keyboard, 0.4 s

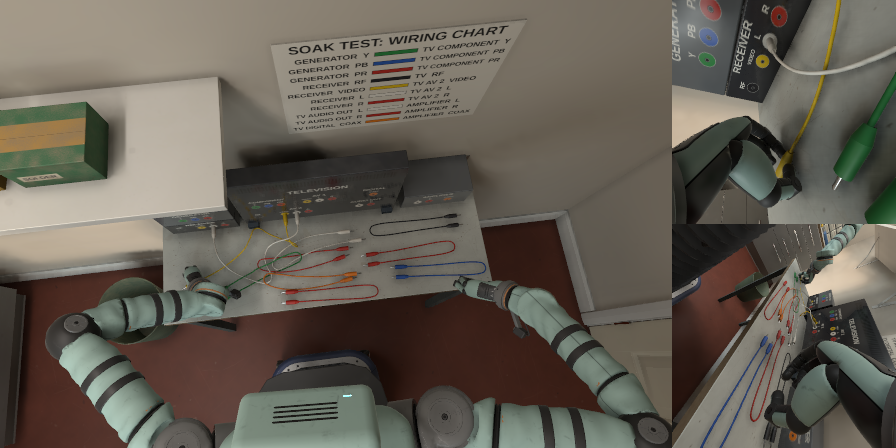R 334 1093 166, 7 91 40, -98 0 18, 8, tips 14 25 91, 15 54 92, 5 37 62. L -391 1218 178, -36 91 -19, 46 0 -89, 2, tips 14 -28 91, 15 -50 91, 5 -36 62. Base. Camera 1218, 0 96 28, 100 0 0

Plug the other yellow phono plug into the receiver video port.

R> x1 L> x2 thumb 1 -5 -4 index 1 3 -4 middle 0 0 -3
